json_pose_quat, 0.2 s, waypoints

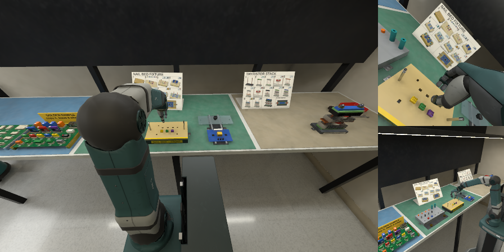R 76 -515 150, 0 0 -100, 1 -100 0, 25, tips 15 27 125, 21 66 125, 4 67 126. Base. Head -92 43. Camera -64 90 648, -2 -73 -68, -100 3 0
{"arm": {"position": [0.076, -0.515, 0.150], "rotation": [0.001, 1.000, 0.003, 0.000], "gripper": 0.025, "thumb": [0.015, 0.027, 0.125], "index": [0.021, 0.066, 0.125], "middle": [0.004, 0.067, 0.126]}, "base": [0.000, 0.000, 0.000], "head": [-1.600, 0.752]}

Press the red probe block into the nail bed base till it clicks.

{"arm": {"position": [0.077, -0.515, 0.150], "rotation": [0.001, 1.000, 0.004, 0.000], "index": [0.021, 0.067, 0.125]}, "base": [0.029, 0.000, 0.000]}
